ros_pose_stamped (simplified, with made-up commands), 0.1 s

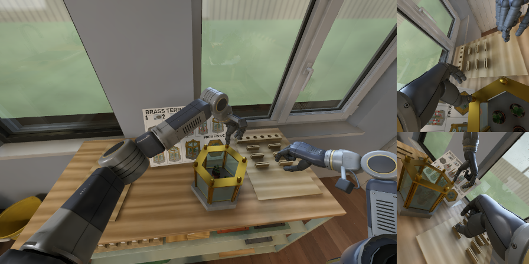R 423 -351 202, 28 21 -94, 76 54 35, 13, tips 15 27 124, 15 66 125, 7 43 74, -10 40 66, -21 40 59. L 557 -198 218, -1 1 -100, -51 86 1, 40, tips 16 -18 126, 23 -74 125, 6 -73 125, -10 -40 66, -21 -40 60. Base. Camera 117 -10 649, 75 -7 -65, -9 -100 0
right_pose: {position: {x: 0.4233, y: -0.3508, z: 0.2018}, orientation: {x: 0.451, y: 0.875, z: 0.157, w: 0.078}}
right_gripper: {position: 0.0129}
right_thumb: {thumb_x: 0.0152, thumb_y: 0.0269, thumb_z: 0.1244}
right_index: {index_x: 0.0148, index_y: 0.0665, index_z: 0.1253}
right_middle: {middle_x: 0.0067, middle_y: 0.0432, middle_z: 0.0742}
right_ring: {ring_x: -0.0099, ring_y: 0.0401, ring_z: 0.0659}
right_little: {little_x: -0.0212, little_y: 0.0395, little_z: 0.0593}
left_pose: {position: {x: 0.5573, y: -0.1981, z: 0.2178}, orientation: {x: 0.262, y: -0.965, z: -0.005, w: 0.005}}
left_gripper: {position: 0.0403}
left_thumb: {thumb_x: 0.0157, thumb_y: -0.0179, thumb_z: 0.1259}
left_index: {index_x: 0.0233, index_y: -0.0735, index_z: 0.1252}
left_middle: {middle_x: 0.0062, middle_y: -0.0730, middle_z: 0.1251}
left_ring: {ring_x: -0.0098, ring_y: -0.0399, ring_z: 0.0663}
left_little: {little_x: -0.0212, little_y: -0.0396, little_z: 0.0596}
base: {forward: 0.0000, left: 0.0000, turn_left: 0.000}

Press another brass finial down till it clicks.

right_pose: {position: {x: 0.4230, y: -0.3503, z: 0.2024}, orientation: {x: 0.450, y: 0.875, z: 0.157, w: 0.078}}
right_gripper: {position: 0.0128}
right_thumb: {thumb_x: 0.0151, thumb_y: 0.0265, thumb_z: 0.1244}
right_index: {index_x: 0.0147, index_y: 0.0661, index_z: 0.1252}
right_middle: {middle_x: 0.0065, middle_y: 0.0435, middle_z: 0.0737}
right_ring: {ring_x: -0.0100, ring_y: 0.0404, ring_z: 0.0650}
right_little: {little_x: -0.0210, little_y: 0.0396, little_z: 0.0594}
left_pose: {position: {x: 0.5570, y: -0.1810, z: 0.2313}, orientation: {x: 0.262, y: -0.965, z: 0.002, w: 0.003}}
left_gripper: {position: 0.0424}
left_thumb: {thumb_x: 0.0159, thumb_y: -0.0174, thumb_z: 0.1256}
left_index: {index_x: 0.0238, index_y: -0.0731, index_z: 0.1253}
left_ring: {ring_x: -0.0106, ring_y: -0.0399, ring_z: 0.0658}
left_little: {little_x: -0.0209, little_y: -0.0396, little_z: 0.0597}
base: {forward: 0.0000, left: -0.0001, turn_left: 0.000}
